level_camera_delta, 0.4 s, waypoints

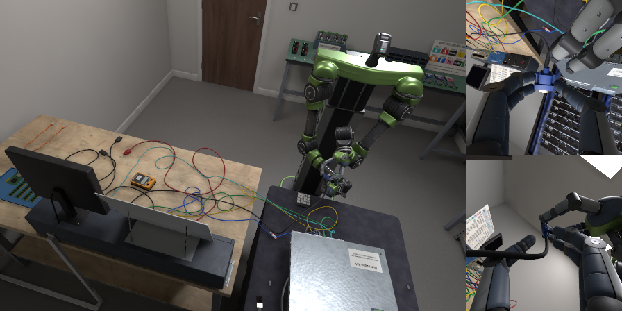R 580 1045 901, -55 -81 -20, 60 -55 58, 27, tips 0 -22 145, 12 21 146, -12 21 147. L 558 994 892, -61 57 -55, 76 24 -60, 26, tips 0 23 145, 12 -21 146, -12 -21 146. Base. Camera 2107, 6 70 71, 100 -8 0

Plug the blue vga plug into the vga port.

R485474494505502497499t500500501i500500500m500500500 L500500500500500500485t500470486i500523491m500523491 B500500500
